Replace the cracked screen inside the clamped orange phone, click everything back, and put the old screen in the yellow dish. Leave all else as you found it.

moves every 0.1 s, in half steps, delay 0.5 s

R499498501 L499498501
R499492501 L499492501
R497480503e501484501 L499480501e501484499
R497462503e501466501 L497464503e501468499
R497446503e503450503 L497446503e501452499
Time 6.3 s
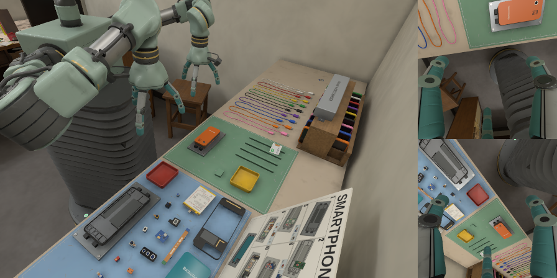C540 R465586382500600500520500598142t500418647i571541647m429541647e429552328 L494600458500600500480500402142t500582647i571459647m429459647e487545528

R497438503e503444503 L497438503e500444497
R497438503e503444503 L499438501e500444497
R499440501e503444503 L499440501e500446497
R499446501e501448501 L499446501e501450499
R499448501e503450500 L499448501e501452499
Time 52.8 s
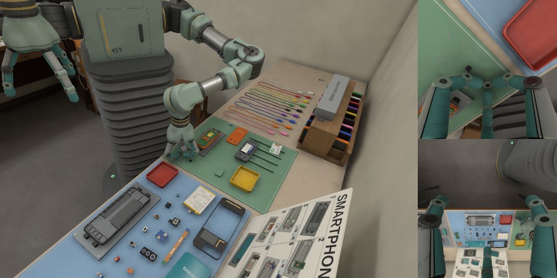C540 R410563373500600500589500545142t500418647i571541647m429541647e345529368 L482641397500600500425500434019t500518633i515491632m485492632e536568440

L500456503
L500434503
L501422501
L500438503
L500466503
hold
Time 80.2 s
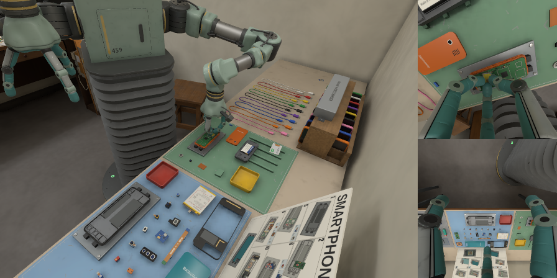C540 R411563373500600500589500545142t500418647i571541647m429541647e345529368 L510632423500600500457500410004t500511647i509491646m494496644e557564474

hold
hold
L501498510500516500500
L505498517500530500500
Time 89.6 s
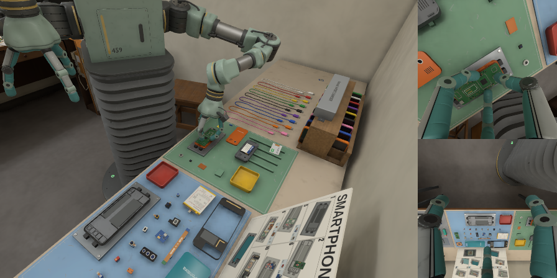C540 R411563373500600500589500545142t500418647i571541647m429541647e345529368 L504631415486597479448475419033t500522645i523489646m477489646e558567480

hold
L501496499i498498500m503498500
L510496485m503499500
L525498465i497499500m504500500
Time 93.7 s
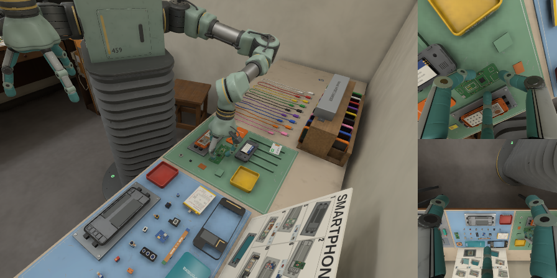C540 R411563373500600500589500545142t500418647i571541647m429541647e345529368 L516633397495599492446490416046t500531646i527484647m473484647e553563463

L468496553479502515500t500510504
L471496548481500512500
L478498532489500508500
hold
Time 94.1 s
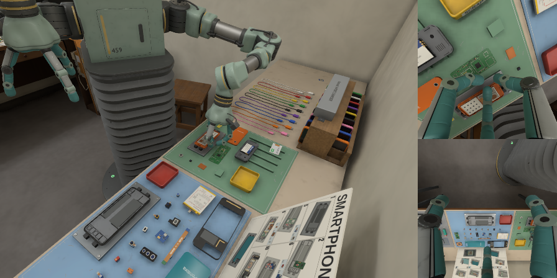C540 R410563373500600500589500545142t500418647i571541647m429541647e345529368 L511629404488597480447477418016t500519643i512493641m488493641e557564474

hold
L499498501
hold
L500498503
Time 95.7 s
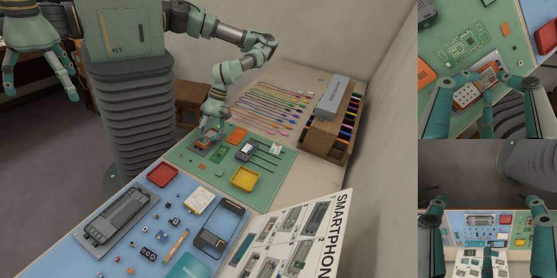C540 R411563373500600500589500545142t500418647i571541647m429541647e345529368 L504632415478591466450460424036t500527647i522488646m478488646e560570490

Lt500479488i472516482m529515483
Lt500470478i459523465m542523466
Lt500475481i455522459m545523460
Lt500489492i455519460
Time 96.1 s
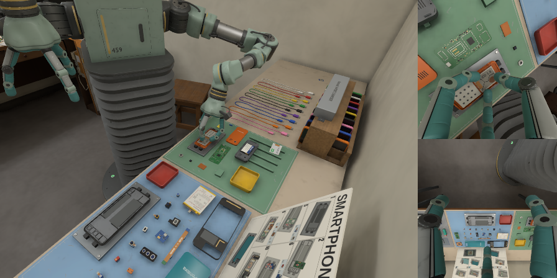C540 R411563373500600500589500545142t500418647i571541647m429541647e345529368 L504632415478592466450460424031t500522647i521489646m478488646e560570490

Lt500504506i457513466m542515466
Lt500511510i461509472m538512472
L489492488t500528517i498492503m503497502
L490494490t500523513i496491503m504496502
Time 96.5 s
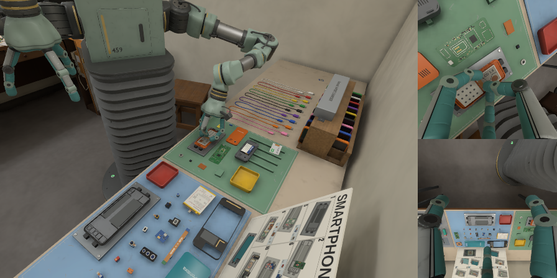C540 R411563373500600500589500545142t500418647i571541647m429541647e346529368 L505633416478592467450461423017t500494630i521497645m478496645e560570491

Li496491503m505496502
L499498501i495494501m507496501
Li493493500m508495500
L503502506t500502501i492493499m509495499
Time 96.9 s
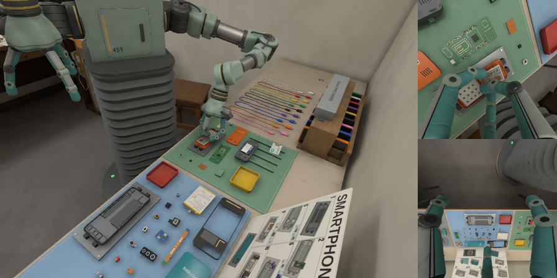C540 R411563373500600500589500545142t500418647i571541647m429541647e345529368 L505633417478592468450461422015t500497634i522502644m479497645e560570491

Lt500502501i491493498
Li490493498m510495498
Li489493498m511495497
Li488493497m512494496
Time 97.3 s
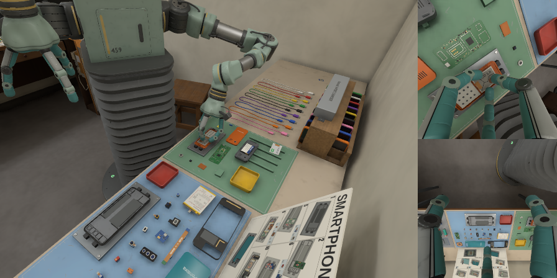C540 R410563373500600500589500545142t500418647i571541647m429541647e345529368 L504632415478592466450460424024t500516646i521493648m479493648e559570490

Li487493497m513494496
Li486493497m514494496
L503504509i486493496m516494496
Li485493496m517494495
Li484493495m518494494
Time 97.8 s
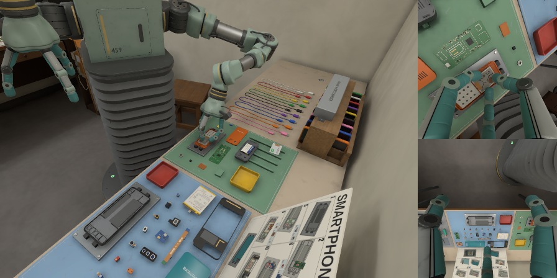C540 R410563373500600500589500545142t500418647i571541647m429541647e345529368 L504632415478591466450459424026t500518646i521491648m479492648e560570491

Lt500509500i491488496m510489495
Lt500511500i494486495m508487495
Li495486495m507487495
Li496488496m506489496
Li496491498
Lm506493498
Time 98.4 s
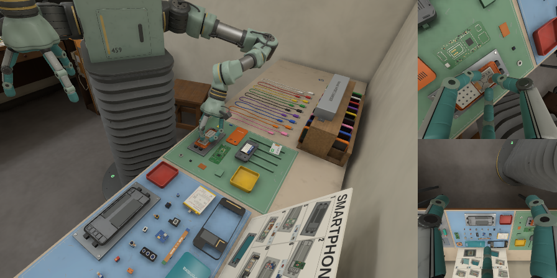C540 R410563373500600500589500545142t500418647i571541647m429541647e345529368 L504632415478591465450459424027t500519646i520491648m479491648e560570491

L500504503507500496500i495493500m506494499
L497502500520500489500i496494501m506495500
L496500496531500481500m504498501
L494500494539498477500i498498501m503499501
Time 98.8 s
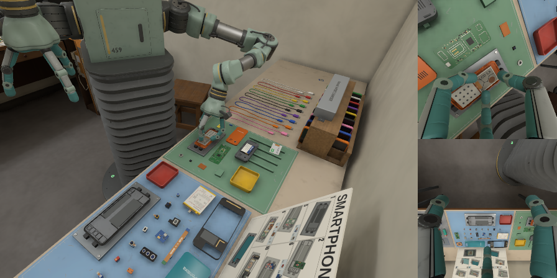C540 R410563373500600500589500545142t500418647i571541647m429541647e345529368 L504632415478591466450459424041t500529646i522482644m478483645e560570491

L494498494539500474500i499500502m502501501e475468388
L494496494537500475500i500501502m501502501e471462392
L496494496529500481500i501501501
Li503504500m497504500
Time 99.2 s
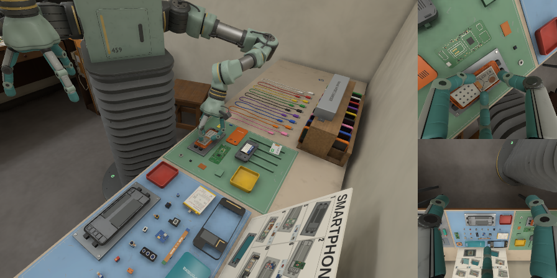C540 R410563373500600500589500545142t500418647i571541647m429541647e345529368 L504632415480593469449463423044t500529646i522480645m478479644e559570488

L499496501i504505500m495505500
L499498504501500499500i504505500
hold
hold
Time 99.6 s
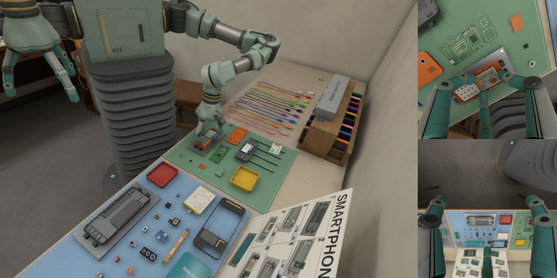C540 R411563373500600500589500545142t500418647i571541647m429541647e346529368 L504632414494599491445489417043t500529646i520479646m480479646e556565470

L500490500
L500482500i499500500
L499472501501500499500t500495499i493504498m506504498
L499468501t500499500i499501500m501501500
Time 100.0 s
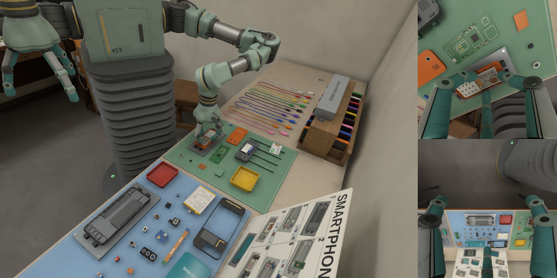C540 R410563373500600500589500545142t500418647i571541647m429541647e345529368 L503632414499600498445498416042t500529646i524484647m476485646e554562464

L499474501t500493498i491505497m508505497
L499486501501500499500t500501501i502499501m498499501
Lt500502501i503498501
L500498503
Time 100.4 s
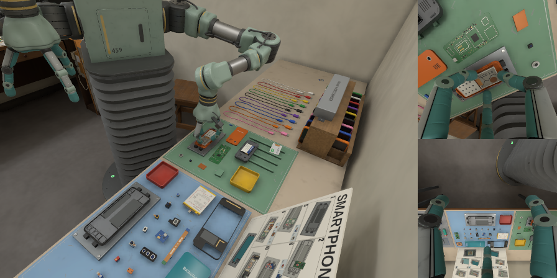C540 R411563373500600500589500545142t500418647i571541647m429541647e345529368 L503631414499600499445498416043t500529646i525485647m475485646e554562464

hold
hold
hold
L499514501500504500500
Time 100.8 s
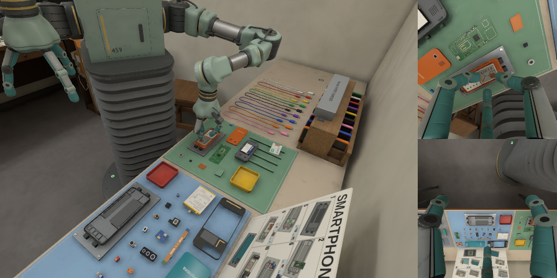C540 R410563373500600500589500545142t500418647i571541647m429541647e345529368 L503627414500600499445499416031t500525646i519489645m480488645e554559463

L499528501500508500500
L500534503
L501526501
L500514500
L499506501
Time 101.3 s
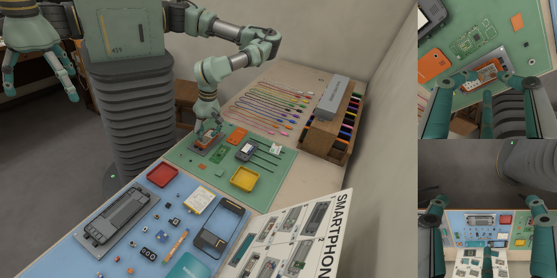C540 R411563373500600500589500545142t500418647i571541647m429541647e345529368 L503627414500600500445500416040t500528647i524486647m476486646e553559462

hold
hold
Lt500495500i496503500m504502500
hold
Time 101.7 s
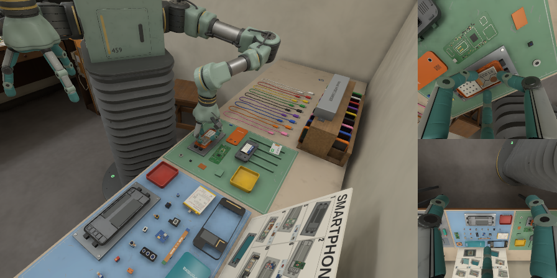C540 R411563373500600500589500545142t500418647i571541647m429541647e345529368 L503632414500600500442500418040t500528647i524486647m476486646e553562462

Lt500495500i496503500m504502500
Lt500496500i496502500m504503500
Lt500497499i496502499m504502499
Lt500497498i494503497m506503497
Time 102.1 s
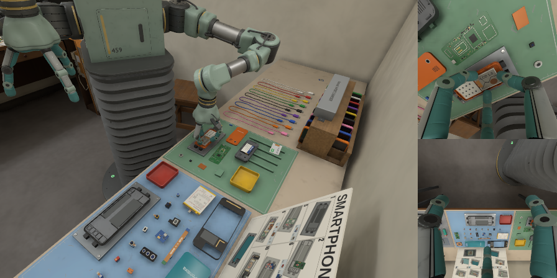C540 R410563373500600500589500545142t500418647i571541647m429541647e345529368 L503633414500600500442500418040t500528647i524486647m476486646e553562462

hold
hold
hold
hold
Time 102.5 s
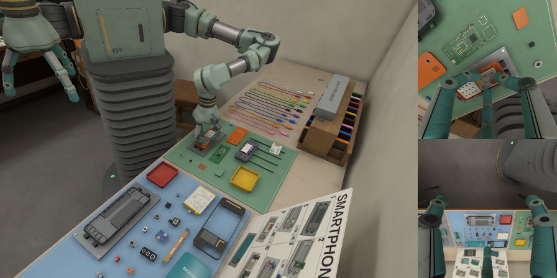C540 R411563373500600500589500545142t500418647i571541647m429541647e345529368 L503633414500600500442500418031t500522647i521488647m479488647e553562462

hold
hold
L501498501
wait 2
L500494500
L500488500
Lm506502498
Lt500498500i496501499m504502499
L500496503
hold
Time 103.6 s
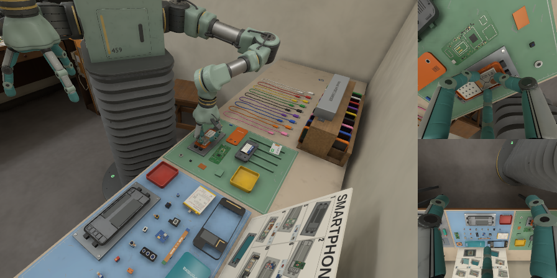C540 R410563373500600500589500545142t500418647i571541647m429541647e345529368 L503633414500600500442500418031t500522646i521488646m478488646e553562462

hold
L500490503
L500482500i495501498m505502498
L509476489500496500500t500498499
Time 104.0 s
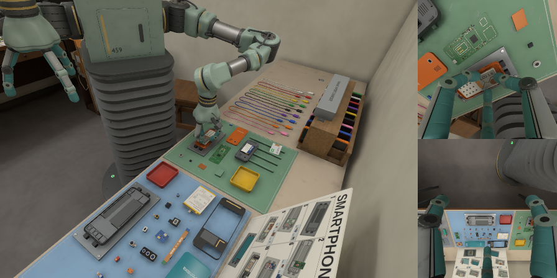C540 R411563373500600500589500545142t500418647i571541647m429541647e345529368 L503632414500600500442500418031t500521646i521489646m478488647e553562462

L522474474500490500500
L542482446500478500500
L562490423499468499500
L575496405499462499500i495502498
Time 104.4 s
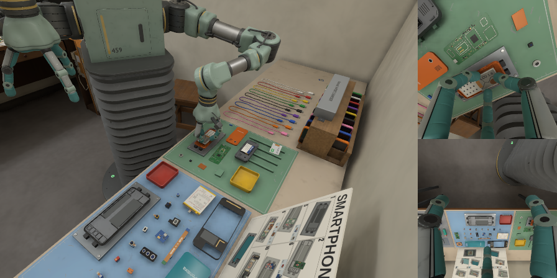C540 R411563373500600500589500545142t500418647i571541647m429541647e345529368 L504631414500600500442500418031t500521646i521489646m478489647e553561462

L580496401499460499500
L580496398499460499500m506502498
L580496401499460499500i494502498
L580496401499460499500
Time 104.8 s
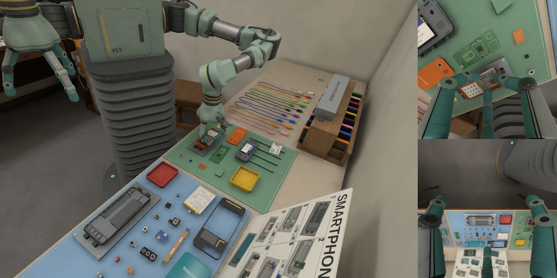C540 R410563373500600500589500545142t500418647i571541647m429541647e345529368 L508628407500600500449500414031t500521646i521489646m478488647e553559462

L577498407499462499500
L562506423497468497500
L543512447497478497500
L523510472500488497500
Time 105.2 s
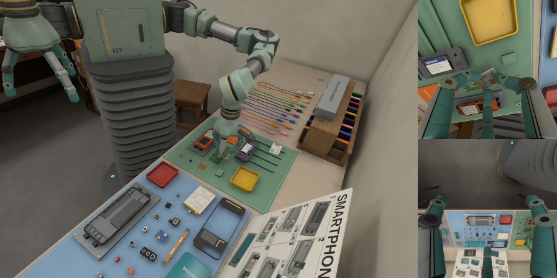C540 R411563373500600500589500545142t500418647i571541647m429541647e345529368 L522628390500600501472501404031t500521646i521489646m478488647e550558455

hold
hold
L499498504499500499500
hold
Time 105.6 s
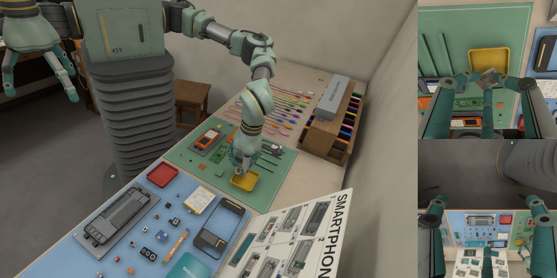C540 R411563373500600500589500545142t500418647i571541647m429541647e345529368 L535628374501600500493501400031t500521646i521489646m478489647e542559444

hold
L508514500499506504500
L514528497498510507500
L516536499497510508500
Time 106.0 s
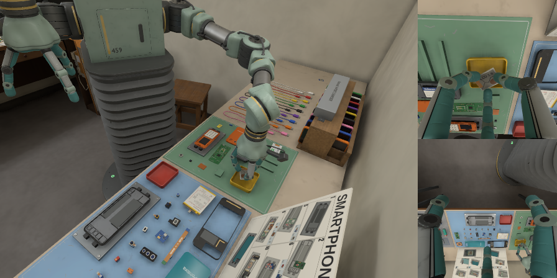C540 R410563373500600500589500545142t500418647i571541647m429541647e345529368 L537629371501600501497501400031t500521646i521489646m478489647e539559441

L510532499497508506500
L504518501
L500508503
L497498503500500500500t500499499i496501499m504501498
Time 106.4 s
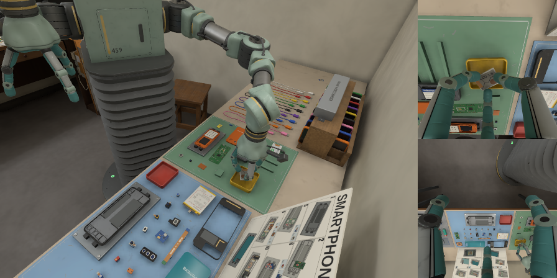C540 R410563373500600500589500545142t500418647i571541647m429541647e345529368 L537631371501600500495500400031t500521646i521489646m478489647e539560441

Lt500503500i499499500m501500499
L500498503t500505500i501498500m499499500
Li502498500m499498500
Li502498500
